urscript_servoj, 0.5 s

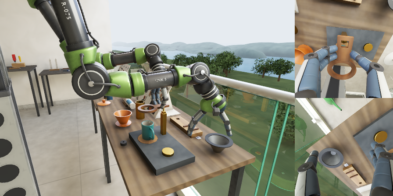R joints 20 4 91 -16 -59 -154, 518 -411 139, 0 1 -100, -74 68 1, 126, tips 0 -75 146, 12 74 146, -12 74 146. L joints -38 21 77 36 -80 117, 472 -170 194, 0 0 -100, -20 -98 0, 30, tips 0 24 145, 12 -23 146, -12 -24 146. Torso joints 817. Base. Camera -18 -744 471, 56 77 -31, 80 -59 -1
servoj([0.3563, 0.0739, 1.5969, -0.2807, -1.0310, -2.6869]) # right
rq_move(0) # right
set_thumb([0.000, -0.075, 0.146]) # right
set_index([0.012, 0.074, 0.146]) # right
set_middle([-0.012, 0.074, 0.146]) # right
servoj([-0.6710, 0.3727, 1.3515, 0.6207, -1.3974, 2.0392]) # left
rq_move(194) # left
set_thumb([0.000, 0.024, 0.145]) # left
set_index([0.012, -0.023, 0.146]) # left
set_middle([-0.012, -0.024, 0.146]) # left
set_torso([0.817])
set_base([0.000, 0.000, 0.0000])

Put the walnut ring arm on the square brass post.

set_middle([-0.012, 0.073, 0.146]) # right
servoj([-0.6756, 0.3766, 1.3395, 0.5965, -1.3995, 2.0536]) # left
rq_move(224) # left
set_thumb([0.000, 0.003, 0.137]) # left
set_index([0.012, -0.006, 0.140]) # left
set_middle([-0.012, -0.006, 0.141]) # left
set_base([0.000, 0.000, -0.0002])
